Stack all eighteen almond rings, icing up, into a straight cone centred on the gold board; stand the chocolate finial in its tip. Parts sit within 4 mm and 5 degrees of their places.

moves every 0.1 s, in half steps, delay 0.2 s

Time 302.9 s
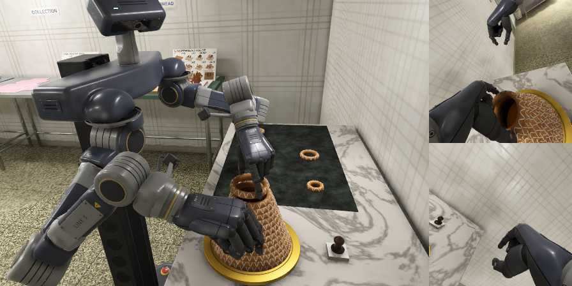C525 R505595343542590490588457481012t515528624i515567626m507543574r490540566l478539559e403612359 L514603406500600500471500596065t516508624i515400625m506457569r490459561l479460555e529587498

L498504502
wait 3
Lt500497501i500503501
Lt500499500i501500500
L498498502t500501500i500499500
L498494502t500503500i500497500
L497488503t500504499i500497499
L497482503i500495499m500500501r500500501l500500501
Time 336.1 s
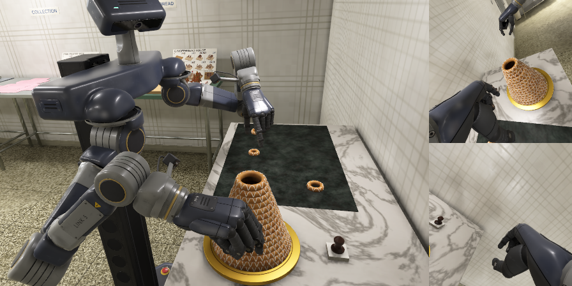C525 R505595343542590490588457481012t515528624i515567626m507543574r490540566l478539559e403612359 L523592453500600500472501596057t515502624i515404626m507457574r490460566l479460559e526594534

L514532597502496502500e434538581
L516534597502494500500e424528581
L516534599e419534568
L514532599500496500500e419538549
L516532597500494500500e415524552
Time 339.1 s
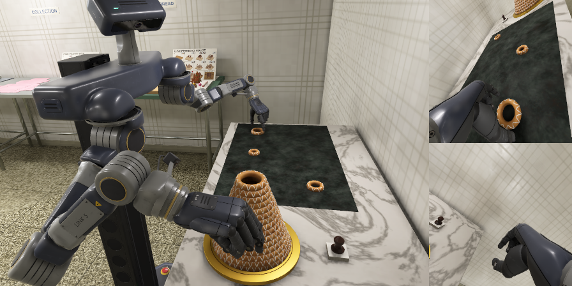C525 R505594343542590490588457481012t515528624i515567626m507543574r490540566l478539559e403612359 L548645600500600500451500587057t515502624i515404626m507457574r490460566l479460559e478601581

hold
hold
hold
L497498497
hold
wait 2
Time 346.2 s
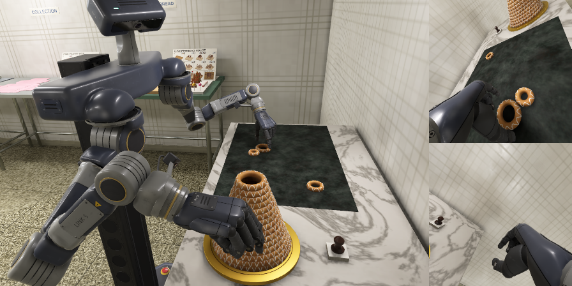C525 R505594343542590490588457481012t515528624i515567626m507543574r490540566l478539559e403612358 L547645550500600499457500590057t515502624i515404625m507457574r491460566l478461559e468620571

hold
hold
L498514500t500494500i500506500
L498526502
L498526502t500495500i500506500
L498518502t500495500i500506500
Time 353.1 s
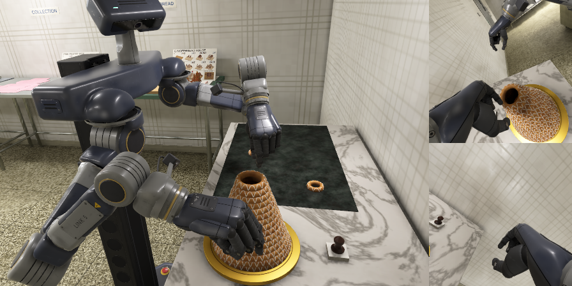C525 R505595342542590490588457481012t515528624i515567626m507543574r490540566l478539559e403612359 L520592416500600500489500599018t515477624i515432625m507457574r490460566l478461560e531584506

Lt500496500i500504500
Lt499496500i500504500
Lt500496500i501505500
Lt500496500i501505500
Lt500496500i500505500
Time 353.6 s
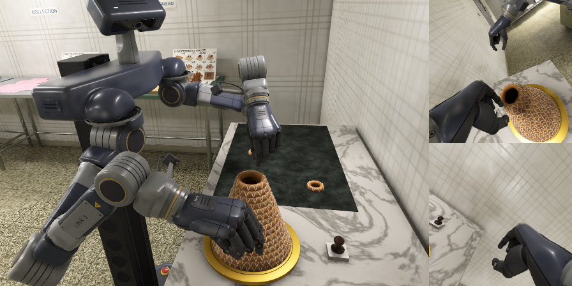C525 R505595343542590490588457481012t515528624i515567626m507543574r490540566l478539559e403612359 L520592416500600500489500599009t515471624i515438625m507457574r490460566l478461560e531584506

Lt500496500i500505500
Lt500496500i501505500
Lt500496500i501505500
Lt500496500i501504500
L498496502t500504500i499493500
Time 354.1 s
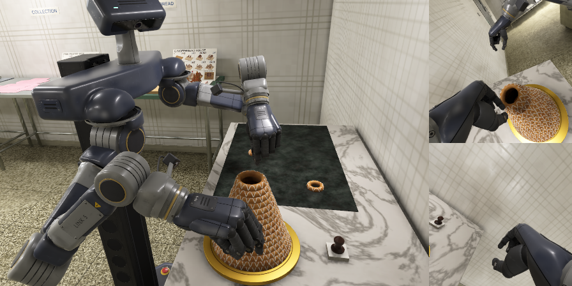C525 R505595343542590490588457481012t515528624i515567626m507543574r490540566l478539559e403612359 L520592417500600500489500599000t515465624i516446626m507457575r490460566l478461560e531584506

L497486505500498500500t500514500i498479500
L497478513500494500500t500522500i498473500
L496478528500486500500t500526500i499473499
L495484542498476500500t500526500i500475499
L493490551498470498500
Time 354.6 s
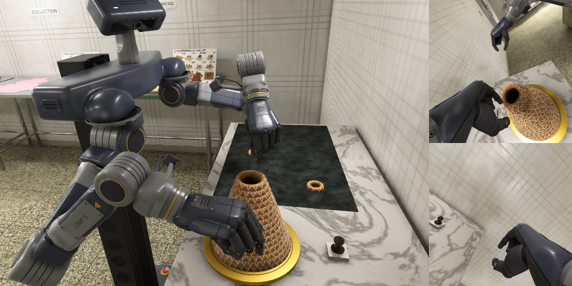C525 R505595342542590490588457481012t515528624i515567626m507543574r490540566l478539559e403612359 L520589418500600500486500599025t515480625i515424626m507457575r490460566l478461560e531583506

L491496551500466500500
L492500547500464500500
L494502545500464500500t500501500
L493508543500464500500e501490524
L495518540500464500500e501474533
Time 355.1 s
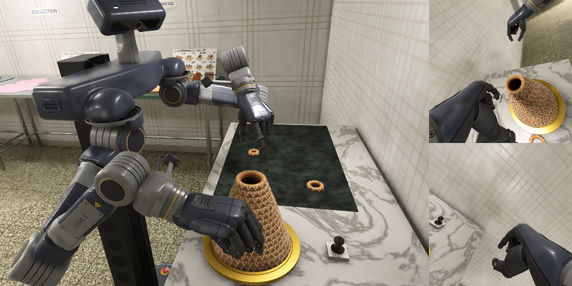C525 R505594343542590490588457481012t515528624i515567626m507543574r490540566l478539559e403612359 L518588431500600499456502590057t515502625i515404625m507457575r490460566l478461560e532582513

L496528538500464498500e502462543
L496544536500464498500e499468541
L495566532500466500500e496502526
L498586525500468500500e496534517
L499598521500472500500e493546514
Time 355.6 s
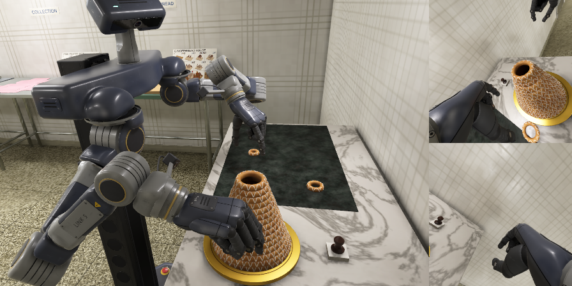C525 R505594343542590490588457481012t515528624i515567626m507543574r490540566l478539559e403612359 L518596440502600498428503570057t515502625i515404625m507457575r490460566l478461560e532576523

L500602516500476500500e488552511
L499602515500480500500e487552513
L497602515500482498500e485552516
L497600515500484498500e483550514
L499592515500486500500e481546515
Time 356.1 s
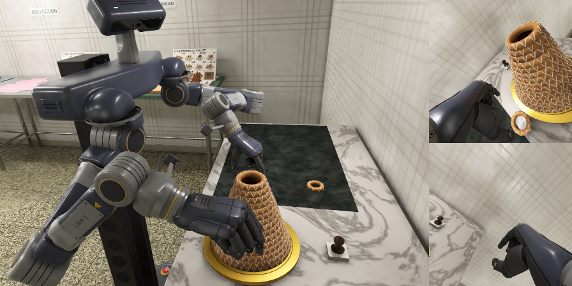C525 R505595343542590490588457481012t515528624i515567626m507543574r490540566l478539559e403612359 L518621445502600499415502552057t515502625i515404625m507457575r490460566l478461560e530588527

L499576513500490500500e485534514
L498554509500494498500
L499530506
L501514504500498500500
hold
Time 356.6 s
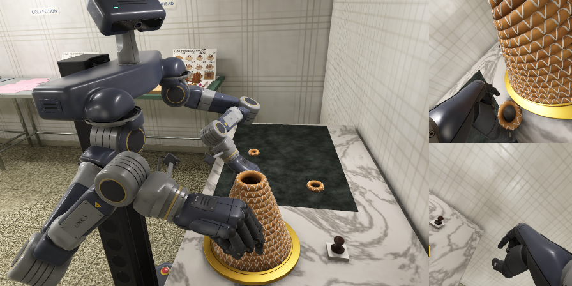C525 R505595343542590490588457481012t515528624i515567626m507543574r490540566l478539559e403612359 L518645448503600499409503542057t515502625i515404625m507457575r490460566l478461560e525599531

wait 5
L498498502
hold
hold
L497514503t500499500i500503500
L497526505t500496500i500506500
L499526504i500506500
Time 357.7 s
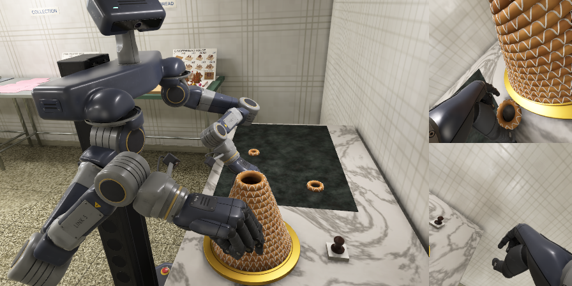C525 R505595343542590490588457481012t515528624i515567626m507543574r490540566l478539559e403612359 L518646448503600499409503541057t515502625i515404625m507457575r490460566l478461560e525600531

L498520502t500496500i500506500
Lt500496500i500506500
Li500506500
Lt500496500i500506500
Lt500496500i500506500
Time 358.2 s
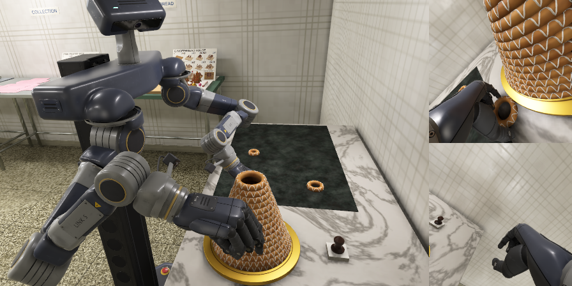C525 R505595343542590490588457481012t515528624i515567626m507543574r490540566l478539559e403612359 L518651448503600499409503541048t515498625i515413625m507457575r490460566l478461560e523603532

Lt500499500i500502500
Lt500496500i500504500m500500498r500500498l501500498
Lm500500497r500500497
Lt500495500i500505500m500500497r500500497l501500497
Lm500500497r500500497
Lm500500497l500500498
Lr500499498l500499498
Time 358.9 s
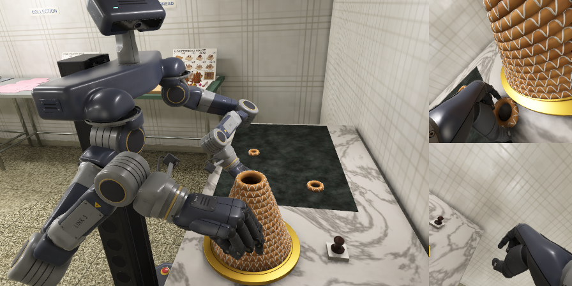C525 R505595343542590490588457481012t515528624i515567626m507543574r490540566l478539559e403612359 L518651448503600499409503541044t515496624i515417625m507457571r490460563l479461557e523603532

hold
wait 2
L498496502
L498492502
L498486500
L498480500e507488496
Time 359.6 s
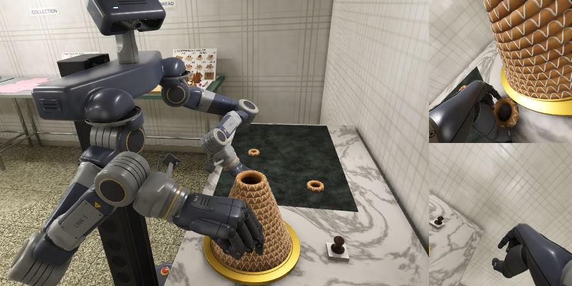C525 R505595343542590490588457481012t515528624i515567626m507543574r490540566l478539559e403612359 L518651448503600499409503541044t515496624i515417625m507457569r490459561l479460555e523602532

L498476502
L498482502
hold
L498498502
hold
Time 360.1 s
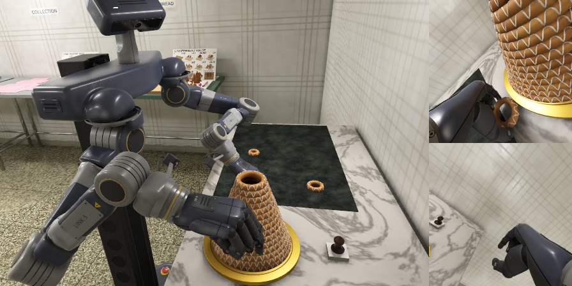C525 R505595343542590490588457481012t515528624i515567626m507543574r490540566l478539559e403612359 L518646448503600499409503541044t515496624i515417625m507457569r490459561l479460555e525600531

L498498502
L498490500
L498480498500502500500
L499462494500506500500
L499442488500508500500e515472484
L498422480500512500500e519460475
L496408474500516500500e520456471
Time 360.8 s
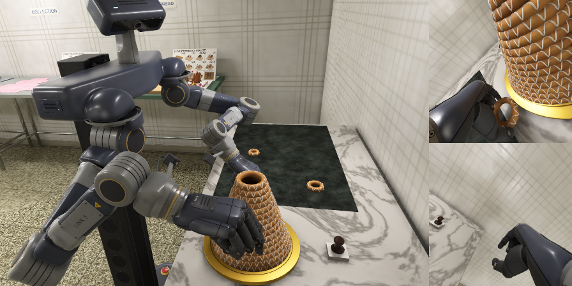C525 R505595343542590490588457481012t515528624i515567626m507543574r490540566l478539559e403612359 L517643447503600499409503542044t515496624i515417625m507457569r490459561l479460555e525599530

L498402472500520500500e518452471
L498402472500522500500e517450474
L498400472498524500500e513446477
L497402470498526500500e512448479
L496410466500530500500
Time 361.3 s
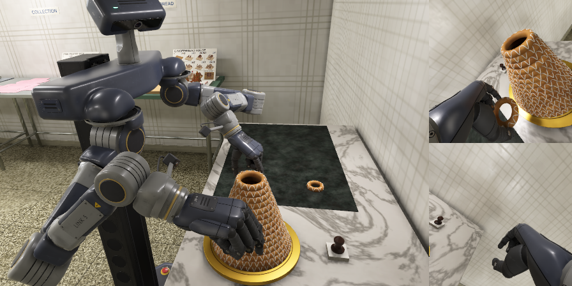C525 R505595342542590490588457480012t515528624i515567626m507543574r490540566l478539559e403612359 L517617440503600499418503557044t515496624i515417625m507457569r490459561l479460555e531586523

L495424460500534500500
L496442456500534500500
L498460453498534500500
L497476449498536500500t499495500m500500499
L496488446498536500500e497498468
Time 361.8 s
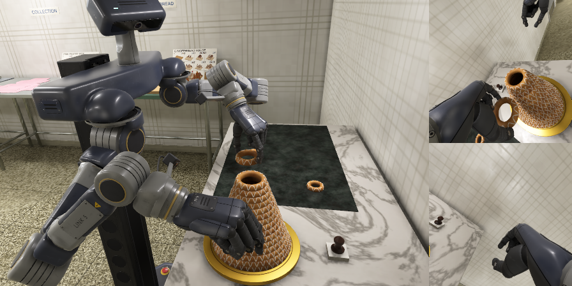C525 R505595343542590490588457481012t515528624i515567626m507543574r490540566l478539559e403612359 L517596430502600498435503576044t515496624i515417625m507457569r490459561l479460555e533575515

L495496442500534500500
L494500440500532498500
L495502444498526498500
L496502454498520500500
L496500472498512500500
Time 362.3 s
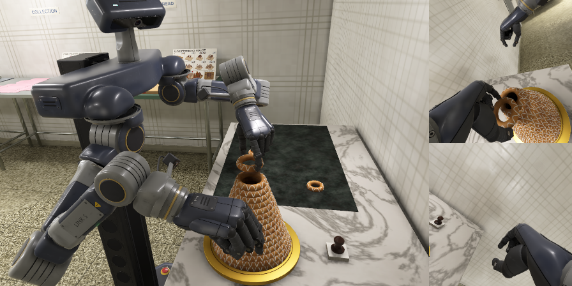C525 R505595343542590490588457481012t515528624i515567626m507543574r490540566l478539559e403612360 L516592413501600498467502594044t514496624i515417625m507457568r490459561l479460555e532575505

L497498488
hold
L498500502
hold
hold
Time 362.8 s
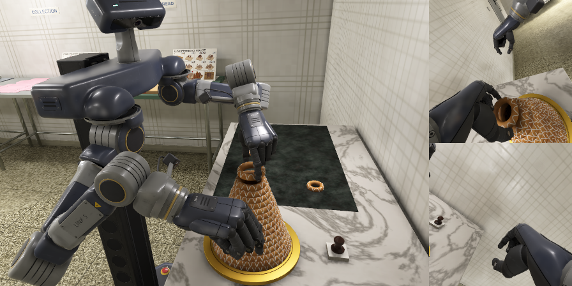C525 R505595343542590490588457481012t515528624i515567626m507543574r490540566l478539559e403612360 L515592405501600497476503597044t514496624i515417625m507457568r490459561l479460555e531575500

L497508503
L497518503
L497518503
L499510504
L499504504
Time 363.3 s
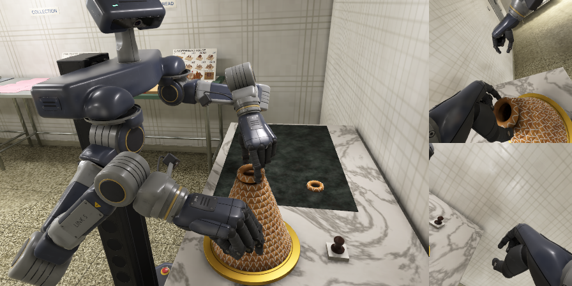C525 R505595343542590490588457481012t515528624i515567626m507543574r490540566l478539559e403612360 L515595405501600497476503597044t514496624i515417625m507457568r490459561l479460555e531577500

hold
Lt501495501
hold
hold
hold
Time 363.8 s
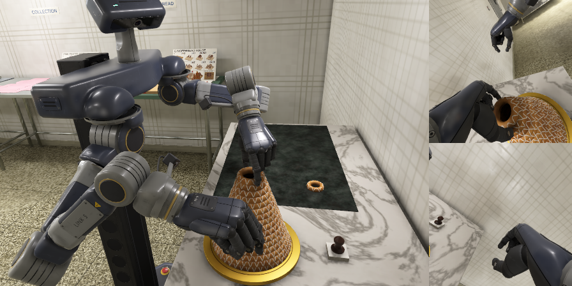C525 R505595343542590490588457481012t515528624i515567626m507543574r490540566l478539559e403612360 L515596405501600497476503597044t514496624i515417625m507457568r490459561l479460555e531578500

L498500502
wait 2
Lt500498500i500502500
L498498502t501500500i500500501
Lt500502500i500498500
L498496502t500503500i500497500
L498490502t500504500i500496499
L499482504t500507500i500489500m500500502r500500501l500500501
L497472505t500505500i500490500m500500504r500500502l500500502
L499462504t500501500m500500504
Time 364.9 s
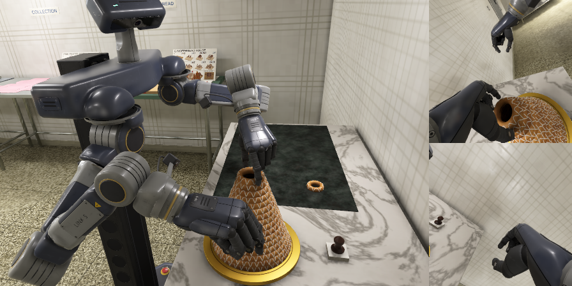C525 R505595343542590490588457481012t515528624i515567626m507543574r490540566l478539559e403612360 L515595405501600497476503597051t515501625i515413625m507457568r490459561l479460555e531577500

L509458514t500498500m500500503r500500502l500500502
L525460529500498500500m500500502r500500502
L546472551500492500500r500500502e508490543
L565486569500490500500r500500502l500501501e509502568
L571500578500488500500m500500501e506510570
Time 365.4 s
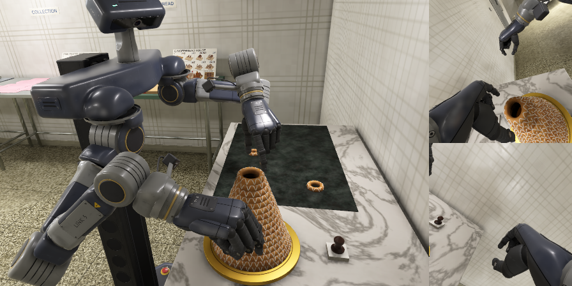C525 R505595342542590491588457480012t515528624i515567626m507543574r490540566l478539559e403612360 L519585409501600497475503597057t515502625i515404625m507457573r490459564l478460558e531573501

L573512578500486500500r500501501
L570528572500484500500l501500501
L565544567502484500500
L559558562502484500500
L554568557500484500500e482546555
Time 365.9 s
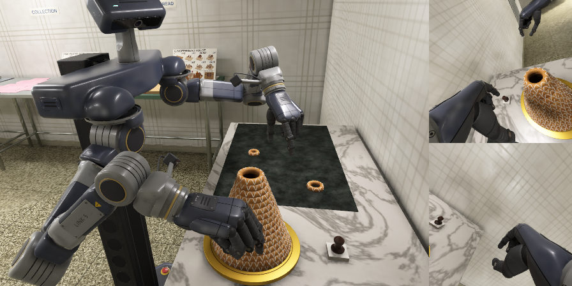C525 R505594343542590490588457481012t515528624i515567626m507543574r490540566l478539559e403612359 L539589429501600497462503593057t515502625i515404625m507457574r490460566l479461559e532578520

L551574552500486500500e478546556
L548576551500486500500
L548578551500486500500
L548578551500486500500
L551578552500488500500
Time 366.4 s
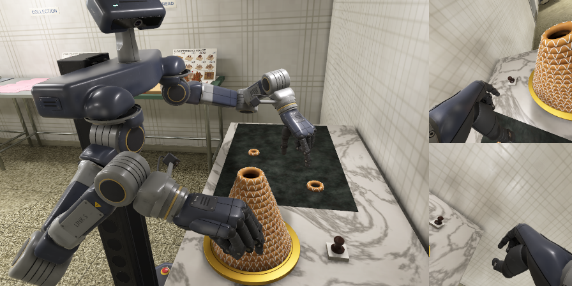C525 R505595343542590490588457481012t515528624i515567626m507543574r490540566l478539559e403612360 L553607442501600498451502587057t515502625i515404625m507457574r490460566l479461559e527591535

L551578552500488498500e468540532
L549576552502488498500
L548576551502488500500
L550572550500488500500
L550564550500490498500
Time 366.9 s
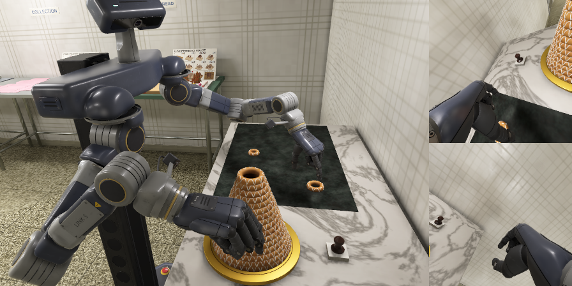C525 R505594343542590490588457481012t515528624i515567626m507543574r490540566l478539559e403612360 L568631457501600498440502580057t515502625i515404625m507457574r490460566l479461559e518603544

L543550546500494498500
L533534536500496500500e492504508
L519518522500496500500
L509506512
hold
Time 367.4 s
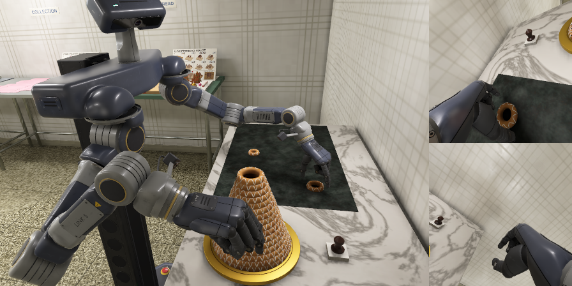C525 R505594343542590490588457481012t515528624i515567626m507543574r490540566l478539559e403612360 L580645469501600498434502575057t515502625i515404625m507457574r490460566l479461559e513609547

hold
L498500500
hold
hold
hold
L498498500
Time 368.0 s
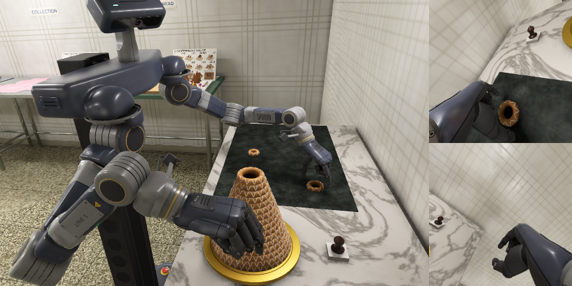C525 R505594343542590490588457481012t515528624i515567626m507543574r490540566l478539559e403612360 L581646469501600499434502575057t515502625i515404625m507457574r490460566l479461559e513609547

hold
hold
L498498500
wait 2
L498512502t500497500i500505500
L498526502
L498526502t500497500i500504500
L498518502t500497500i500505500
Lt500497500
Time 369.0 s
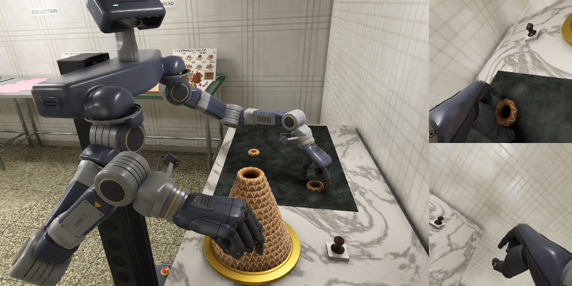C525 R505594343542590490588457481012t515528624i515567626m507543574r490540566l478539559e403612360 L581649469501600499434502575052t515500625i515409625m507457574r490460566l479461559e512610547

L498502502t500497500i500504500
Lt500497500i500505500
Lt500497500i500505500
Lt500497500i500505500
Lt500497500i500505500
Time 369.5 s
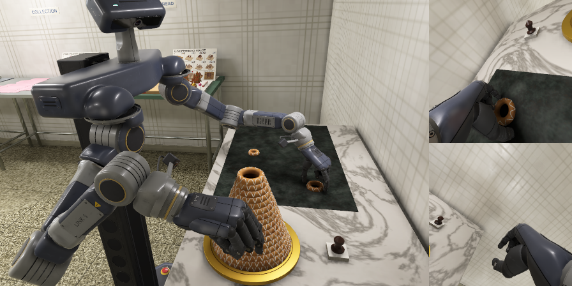C525 R505594343542590490588457481012t515528624i515567626m507543574r490540566l478539559e403612360 L581651469501600499434502575046t515497625i515415625m507457574r490460566l479461559e511611546

Lt500497500i500505500
Lt500496500i500505500
Li500505500
Lt500501500i500501500
Lt501496500i501504499m500500499r500500499l500500499
Lm500500497r500500497l500500498
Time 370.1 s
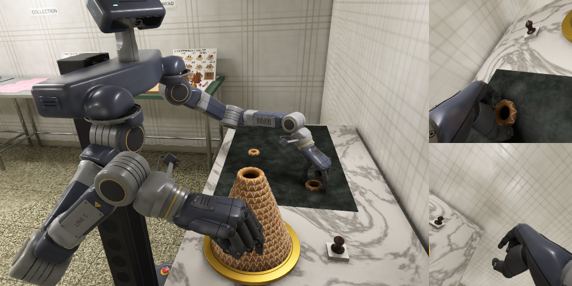C525 R505594343542590490588457481012t515528624i515567626m507543574r490540566l478539559e403612360 L581651469501600499434502575039t515494625i515422625m507457574r490460566l479461559e511611546

Lt500495500l500500497
Li500504500m500500497r500500497
Lm500500497r500499498l500500498
Lr500499498
hold
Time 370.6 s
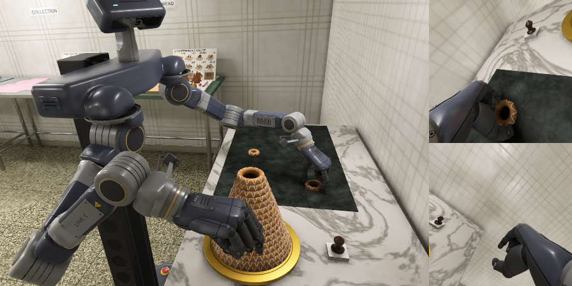C525 R505594343542590490588457481012t515528624i515567626m507543574r490540566l478539559e403612360 L581651469501600499434502575039t515494624i515424625m507457571r490460563l479460556e511611546

hold
L500498500
L500494500
L498486502
L497478503
L496476501
L492480494
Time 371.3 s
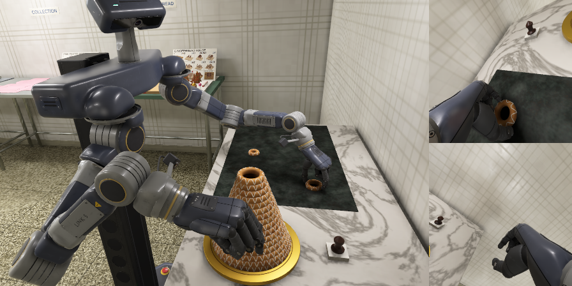C525 R505595343542590490588457481012t515528624i515567626m507543574r490540566l478539559e403612360 L581650469501600499434502575038t515494624i515424625m507457569r490459561l479460555e512611546

L477484479500504500500
L459488462500506500500e505498495
L440492444500508500500e506502488
L430492434500512500500e506506480
L427484431500514500500e511502475
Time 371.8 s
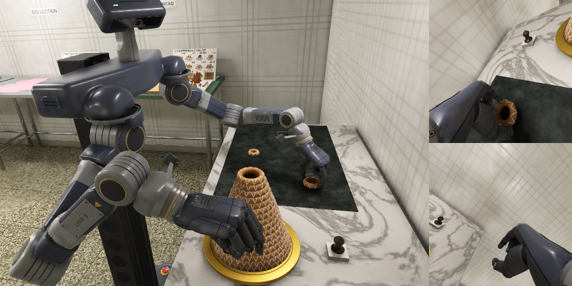C525 R505595343542590490588457481012t515528624i515567626m507543574r490540566l478539559e403612360 L576645465501600498436502576038t515494624i515424625m507457569r490459561l479460555e513610546

L429472432500514500500e518494471
L434454437500514500500e526482469
L442436443498514500500e532472468
L448422452498514500500e534464468
L454416459500514500500e535456465
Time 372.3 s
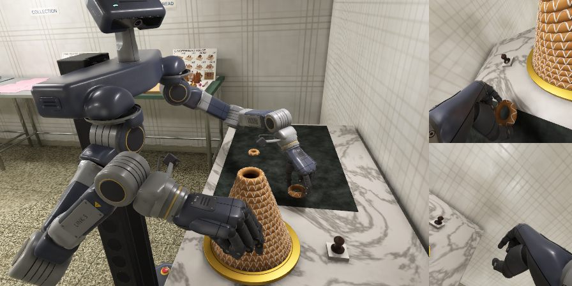C525 R505595343542590490588457481012t515528624i515567626m507543574r490540566l478539559e403612360 L559640448502600499444502583038t515494624i515424625m507457569r490459561l479460555e517609539

L457412463500514500500e536450461
L456412461500512502500e534450459
L458412460500512502500e531446454
L458412460500512500500e527446455
L456414461500512500500e523444448
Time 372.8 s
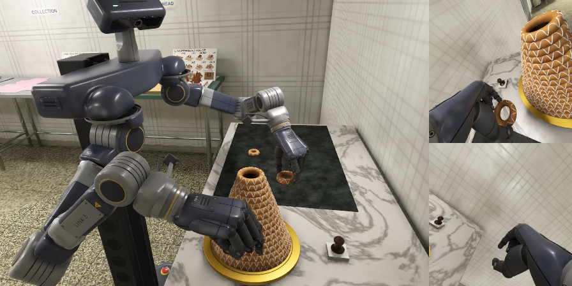C525 R505595343542590490588457481012t515528624i515567626m507543574r490540566l478539559e403612360 L545616434501600498456502590038t515494624i515424625m507457569r490459561l479460555e526597530

L454416459500512500500e518444445
L446426451498512500500e512446438
L438442444498514500500e506456437
L435464439500514500500
L432482437500510500500
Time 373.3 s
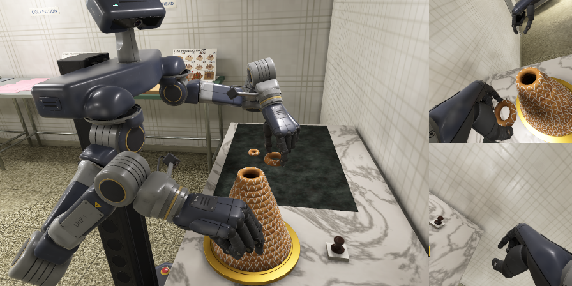C525 R505595343542590490588457481012t515528624i515567626m507543574r490540566l478539559e403612360 L532593421501600498467502594038t515494624i515424625m507457569r490459561l479460555e532581515

L443496447500508500500
L457500463498506500500t501495500
L475500479
L486500491
hold
